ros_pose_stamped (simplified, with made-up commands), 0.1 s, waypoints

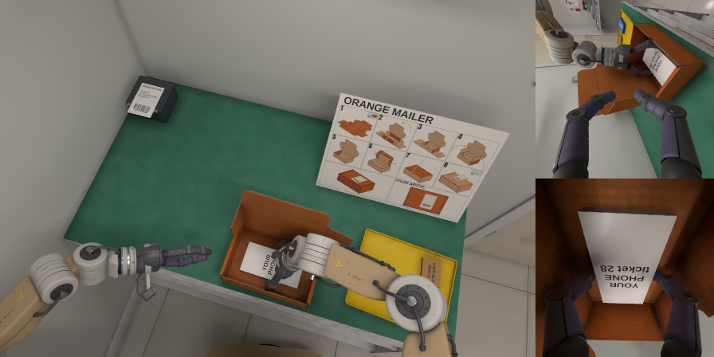R 441 11 820, 7 30 -95, -98 21 0, 77, tips 0 -48 146, 0 46 147. L 410 173 996, 25 -91 -34, -10 33 -94, 26, tips 0 21 146, 0 -21 147. Base. Camera 214 6 1896, 41 4 -91, 10 -100 0
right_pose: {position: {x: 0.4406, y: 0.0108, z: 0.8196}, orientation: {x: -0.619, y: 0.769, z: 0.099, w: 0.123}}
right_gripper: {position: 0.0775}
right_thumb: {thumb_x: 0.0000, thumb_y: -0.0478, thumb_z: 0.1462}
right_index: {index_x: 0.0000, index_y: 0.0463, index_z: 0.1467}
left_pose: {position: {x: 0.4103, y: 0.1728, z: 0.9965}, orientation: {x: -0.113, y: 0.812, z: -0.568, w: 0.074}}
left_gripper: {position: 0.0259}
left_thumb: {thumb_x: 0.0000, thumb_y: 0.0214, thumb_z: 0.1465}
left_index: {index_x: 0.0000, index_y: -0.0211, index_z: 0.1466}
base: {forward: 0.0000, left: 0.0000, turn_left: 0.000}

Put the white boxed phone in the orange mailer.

right_pose: {position: {x: 0.4398, y: 0.0105, z: 0.8176}, orientation: {x: -0.617, y: 0.772, z: 0.095, w: 0.121}}
right_gripper: {position: 0.0783}
right_thumb: {thumb_x: 0.0000, thumb_y: -0.0491, thumb_z: 0.1461}
right_index: {index_x: 0.0000, index_y: 0.0476, index_z: 0.1466}
left_pose: {position: {x: 0.4103, y: 0.1727, z: 0.9965}, orientation: {x: -0.109, y: 0.814, z: -0.566, w: 0.073}}
left_gripper: {position: 0.0254}
left_thumb: {thumb_x: 0.0000, thumb_y: 0.0212, thumb_z: 0.1458}
left_index: {index_x: 0.0000, index_y: -0.0211, index_z: 0.1467}
base: {forward: 0.0000, left: -0.0003, turn_left: 0.000}
